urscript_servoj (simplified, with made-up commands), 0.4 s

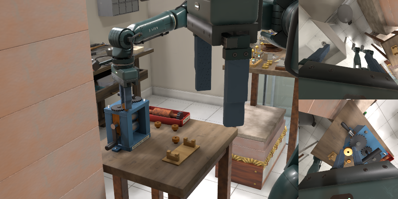R joints 90 44 -98 79 -88 83 -162, 541 -275 166, 0 0 -100, 30 -95 0, 25. L joints -27 132 33 84 127 -92 17, 454 382 414, 0 0 -100, 0 -100 0, 110. Torso joints 418. Base. Camera 577 769 561, -10 -93 -35, -99 12 -4
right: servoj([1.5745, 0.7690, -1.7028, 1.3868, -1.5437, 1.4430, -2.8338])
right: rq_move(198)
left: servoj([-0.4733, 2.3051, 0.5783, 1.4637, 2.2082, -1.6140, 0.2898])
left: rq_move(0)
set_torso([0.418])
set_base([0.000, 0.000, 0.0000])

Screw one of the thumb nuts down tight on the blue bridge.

right: servoj([1.5701, 0.7674, -1.7029, 1.3896, -1.5485, 1.4388, -1.9666])
right: rq_move(254)
left: servoj([-0.4746, 2.3036, 0.5776, 1.4659, 2.2069, -1.6112, 0.2904])
set_torso([0.419])
set_base([0.000, 0.000, 0.0001])
